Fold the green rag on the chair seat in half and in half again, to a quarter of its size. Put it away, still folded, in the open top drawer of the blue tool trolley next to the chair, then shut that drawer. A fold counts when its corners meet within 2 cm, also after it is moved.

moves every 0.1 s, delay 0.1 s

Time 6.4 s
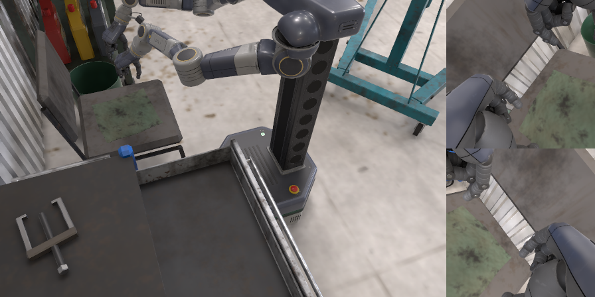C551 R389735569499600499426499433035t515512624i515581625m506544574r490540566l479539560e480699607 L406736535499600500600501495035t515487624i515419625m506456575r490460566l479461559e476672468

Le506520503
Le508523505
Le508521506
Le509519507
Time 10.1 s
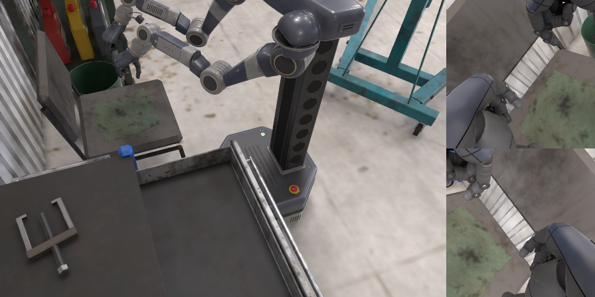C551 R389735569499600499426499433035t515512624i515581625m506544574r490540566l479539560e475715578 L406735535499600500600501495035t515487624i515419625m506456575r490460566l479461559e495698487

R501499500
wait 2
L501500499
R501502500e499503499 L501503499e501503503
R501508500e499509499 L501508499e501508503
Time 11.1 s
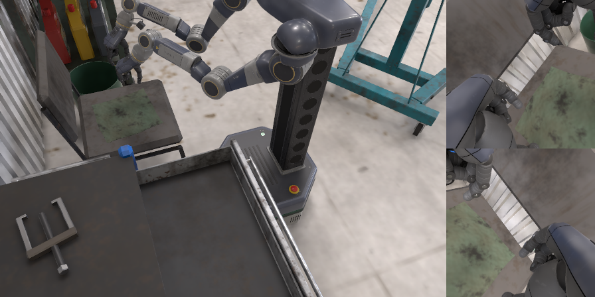C551 R389744569499600499426499433035t515512624i515581625m506544574r490540566l479539560e475723577 L406745535499600500600501495035t515487624i515419625m506456575r490460566l479461559e496707488

R501524500e501521499 L501524500e500520500
R501520499e500520500 L501521499e500520500
R501517499e499519501 L501518499e499519500
R501518500e499520500 L501518499e499519500
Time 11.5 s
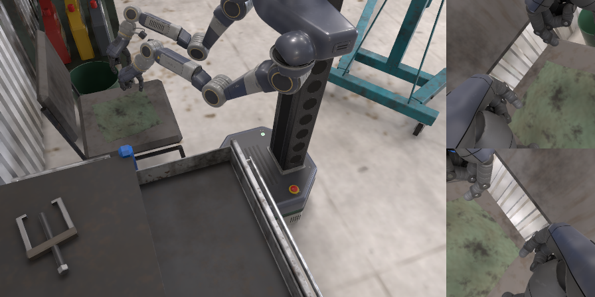C551 R389754569499600499426499433035t515512624i515581625m506544574r490540566l479539560e476733577 L406755535499600500600501495035t515487624i515419625m506456575r490460566l479461559e496716488

R501519500e499520500 L501519500e499519500
R501520499e500520500 L501520500e500520500
R501518500e499520500 L501519500e500519501
R501518500e499520500 L502519499e500520500
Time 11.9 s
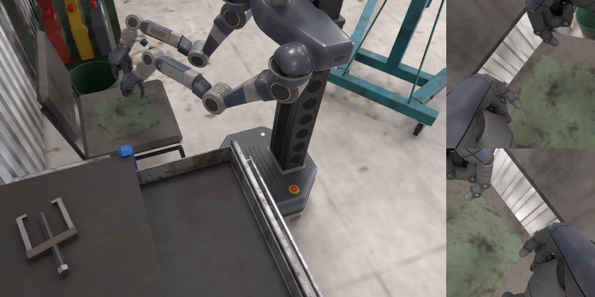C551 R389763569499600499426499433035t515512624i515581625m506544574r490540566l479539560e475742577 L406764535499600500600501495035t515487624i515419625m506456575r490460566l479461559e496725488

R501519499e499520500 L501519499e499520500
R501521499e500521500 L501521499e499520500
R501520500e500520500 L501519500e499519500
R501519500e499519500 L501519500e499519500
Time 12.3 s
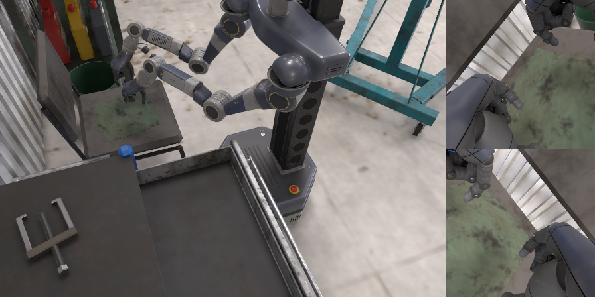C551 R389773569499600499426499433035t515512624i515581625m506544574r490540566l479539560e476751577 L406773535499600500600501495035t515487624i515419625m506456575r490460566l479461559e496734488

R501518500e499519500 L501518500e499519501
R501519499e499520500 L501519499e500519501
R500518500e499519501 L501519499e500519500
R500516500e499519501 L501517500e499518500
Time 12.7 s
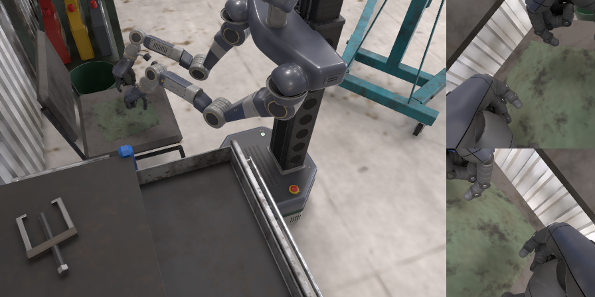C551 R389781569499600499426499433035t515512624i515581625m506544574r490540566l479539560e475760577 L406782535499600500600501495035t515487624i515419625m506456575r490460566l479461559e496743488

R501511500e497517501 L501511500e498517501
R501505499e498510501 L501505500e499510501
hold
hold
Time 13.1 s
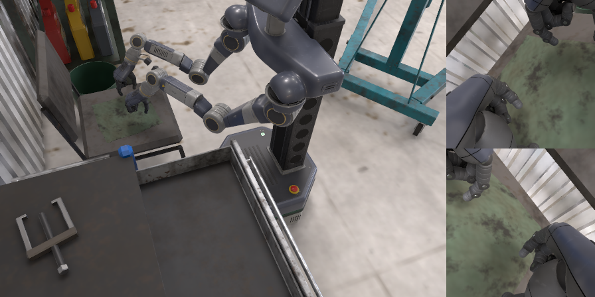C551 R389784569499600499426499433035t515512624i515581625m506544574r490540566l479539560e475764578 L406785535499600500600501495035t515487624i515419625m506456575r490460566l479461559e496748488

L501500499
hold
hold
R498508498500499500500 L498508498500499500500
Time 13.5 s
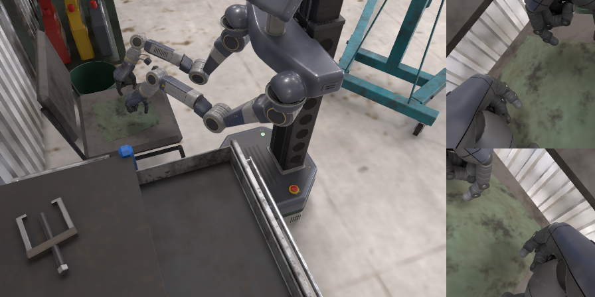C551 R389785569499600499426499433035t515512624i515581625m506544574r490540566l479539560e475764578 L406785535499600500600501495035t515487624i515419625m506456575r490460566l479461559e496748488

R495517497 L496516497
R495520497500499501500 L496518497500499500500
R497518497500499501500 L498516497
R499513498 L499512498500499501500
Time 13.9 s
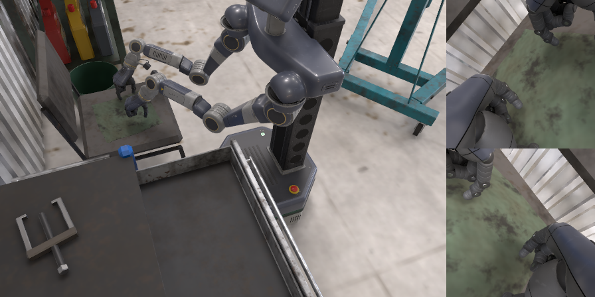C551 R386793568499600499427499432035t515512624i515581625m506544574r490540566l479539560e475765576 L404792534499600500600501496035t515487624i515419625m506456575r490460566l479461559e496748488

R500508499 L500509499
L501504500
R501502500
hold
Rt499501500
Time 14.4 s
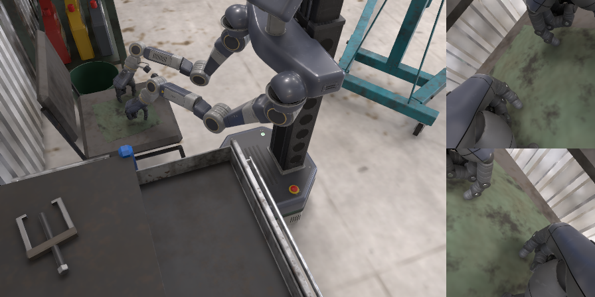C551 R386794567499600499427499432036t515512624i515581625m506544574r490540566l479539560e476765576 L404795534499600500600501497035t515487624i515419625m506456575r490460566l479461559e496748488

hold
L501502499
R501503500 L501503499
Rt499502500
L501504499
R501504500 Lt500501501
R502504500 L502505499
R509504497 L508505496500501500500
R518504494500502500500 L516505491500502500500
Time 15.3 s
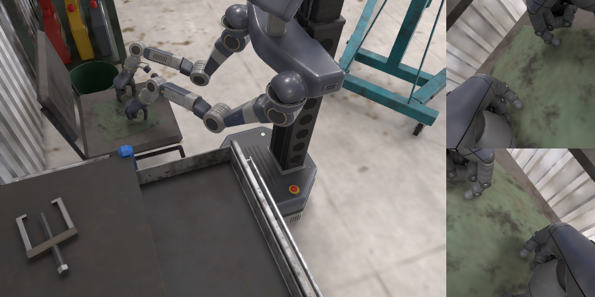C551 R387794567499600500427499432034t513513624i515581625m506544574r490540566l479539560e477766576 L405794534499600500600501496033t515486625i515419625m506456575r490460566l479461559e496749487

R528504490500503500500 L525506486500503500500t500503500
R535504487499504500500t503499501 L531506484500504500500t500504500
R540504486499504500500 L534506482500504500500t499505500
R541504485499505500500t504498501 L536506481499505500500t499506500
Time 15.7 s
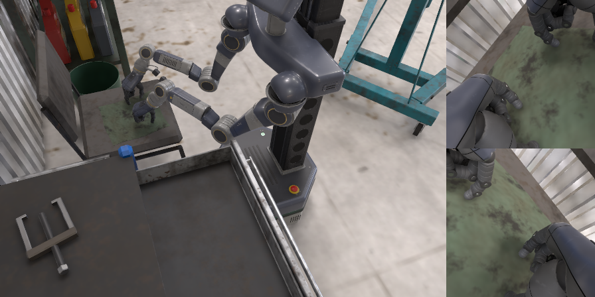C551 R401794562498600500423498436033t512515624i515581625m506544574r490540566l479539560e489773571 L416794528499600501600502491033t516485625i515419625m506456575r490460566l479461559e506761480

R542505484499505499500 L537506481499505500500t499506500
R541505485499504499500t504497500 L536506482499505500500t499506500
R536505487499504499500t505496500 L531506484499504500500
R531505489499504499500 L526506486500503499500t499505500
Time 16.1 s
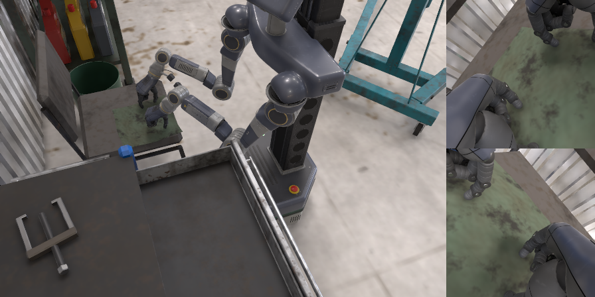C551 R417794556498600500419498441033t514514624i515581625m506544574r490540566l479539560e504778563 L430794521498600500599502484035t515487624i515419625m506456575r490460566l479461559e517770473

R524504491 L521506489500503499500t499505500
R518504493499502500500t504497501 L516505491
R510504496 L509505495
R505504499t503497501
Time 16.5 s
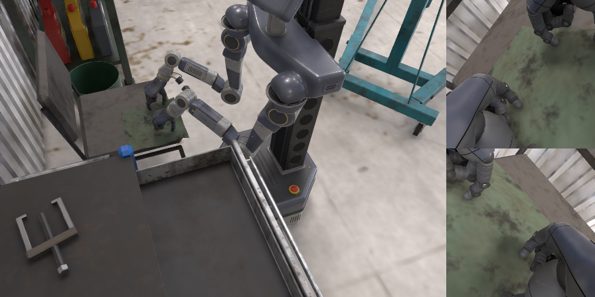C551 R424794553498600500417498444035t515512624i515581625m506544574r490540566l479539560e511779560 L436795517499600501598501482036t515488624i515419625m506456575r490460566l479461559e522773470

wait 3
R502505500500500500500 Lt500503501
hold
Rt502497500 Lt501503501
hold
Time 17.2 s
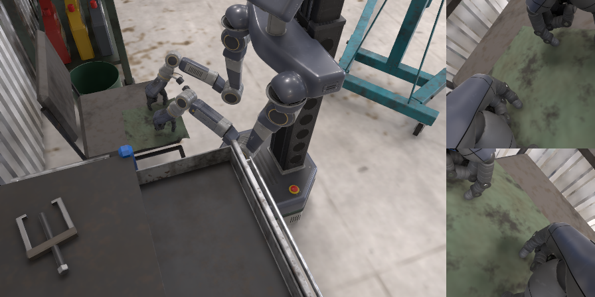C551 R424794553499600500417499444035t516512624i515581625m506544574r490540566l479539560e511779560 L436794517499600500598501482036t515489625i515419625m506456575r490460566l479461559e522773470

hold
R502504500 Lt501502500
Rt501497500
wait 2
Lt501502500
Rt501497501 L502505499
R502501500 L502502499
R502496501 L503497499500500502500t501501500
R504486502497500504500 L505487499500500505500
R508477503495500507500t499501500 L509477499501499509500
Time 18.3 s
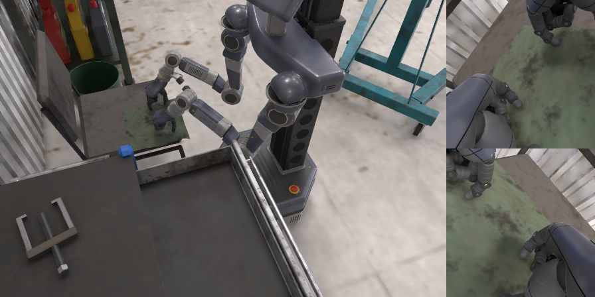C551 R424793553498600499418498443038t516510625i515581625m506544574r490540566l479539560e511779559 L437794517498600500598502482037t515489625i515419625m506456575r490460566l479461559e523773470

R514479506492500510500t499502499 L516479499502499513500t500499500
R519487508491500513500t499503499 L522487499502499516500
R521493509490500514500 L525492499503498517500t500498500
R521495510490500514500 L526495499503498517500
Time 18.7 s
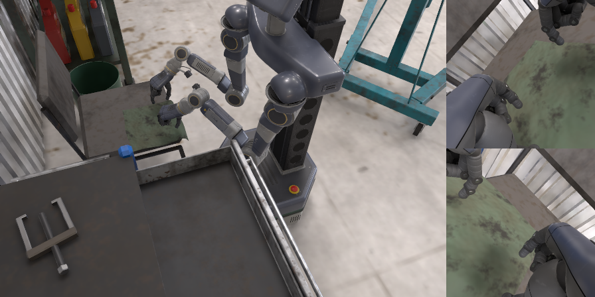C551 R430786556482598487420478445036t515512624i515581625m506544574r490540566l479539560e522778552 L444786517478597502596522484036t515489625i515419625m506456575r490460566l479461559e536777464

R521496510491500514500 L526496499502499517500
R521496510491500514500 L525496499502499516500
R521497510490500514500 L525497498502498516500
R520500509490499513500 L524500499502498517500
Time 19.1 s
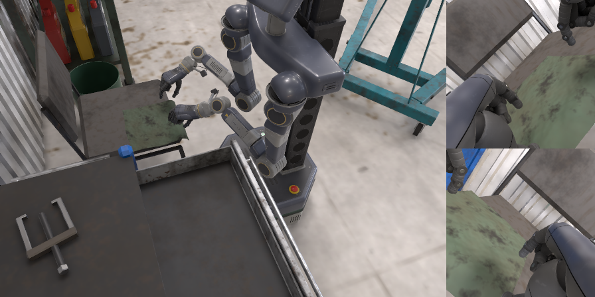C551 R439783560461588474427453450035t515512624i515581625m506544574r490540566l479539560e530775541 L454784516454589505588546487035t515488625i515419625m506456575r490460566l479461559e551778454

R517506507491499513500 L520507499502498517500
R514514506491499514500 L515515500502497516500
R509523504491499513500 L510523500502497515500
R505528503492499512500 L506528500502497515500
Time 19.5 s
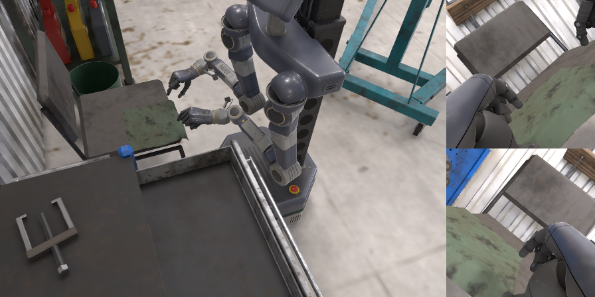C551 R445787562445574462439433458035t515512624i515581625m506544574r490540566l479539560e532773536 L461788516433574505574567492035t515488625i515419625m506456575r490460566l479461559e560777447

R503528502493499510500 L503528500502497512500
R500524500494499507500 L501524500502497510500
R495517498497499504500 L495516499
R490511496 L490510497
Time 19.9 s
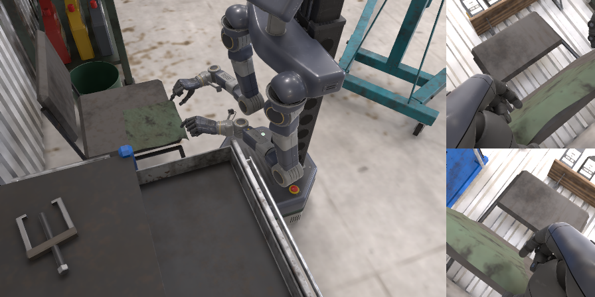C551 R445798563436561454450421465035t515512624i515581625m506544574r490540566l479539560e530774538 L461799516422562504562578496035t515488625i515419625m506456575r490460566l479461559e559777447

R487505495 L486504494
R486501495 L486501494
R488500496 L488500495
R492500497 L492500497
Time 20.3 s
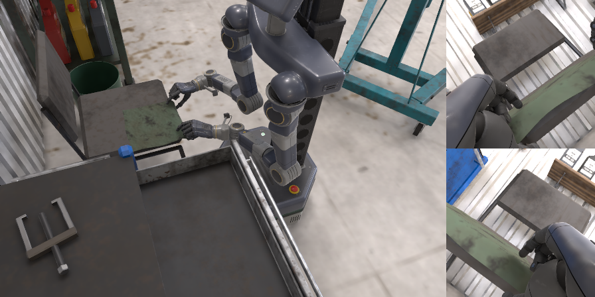C551 R439800561436561454450421464035t515512624i515581625m506544574r490540566l479539560e529775540 L455800514422562504562579497035t515488625i515419625m506456575r490460566l479461559e558777448

R497499498 L496499498
hold
hold
hold
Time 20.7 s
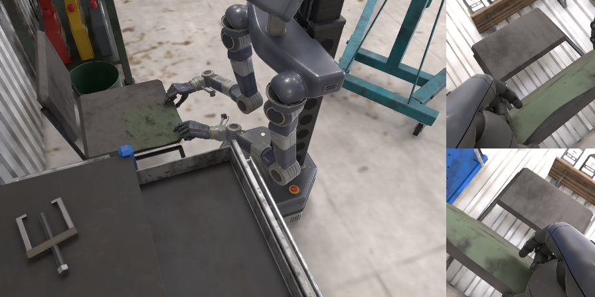C551 R438800560436561454450421464035t515512624i515581625m506544574r490540566l479539560e529775540 L454800513422562504562578497035t515488625i515419625m506456575r490460566l479461559e558777449

hold
hold
R500500501 L501500501
hold
R500500500 L501499500
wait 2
